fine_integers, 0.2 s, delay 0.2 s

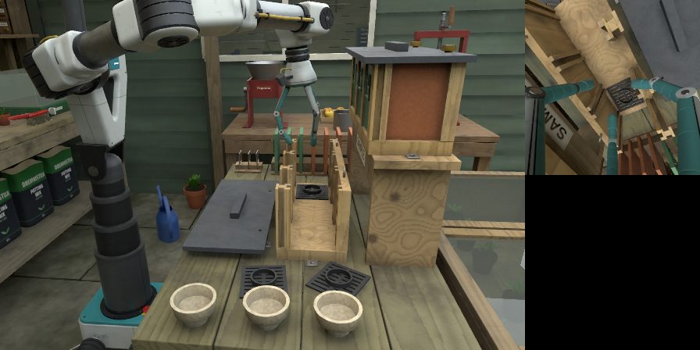R 625 -77 228, 11 0 -99, -48 88 -5, 67, tips 0 -39 200, 35 20 200, -34 20 199. Base. Camera 607 -1057 500, -10 93 -36, 100 9 -2
62467,-7679,22804,-7492,29410,-380,6665,0,-3938,19981,3494,2033,19999,-3411,1965,19937,0,0,0

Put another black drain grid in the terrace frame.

59115,-19292,24569,-8070,29521,-270,6667,0,-3934,19985,3460,2023,19995,-3423,1925,19944,-1,9,-1
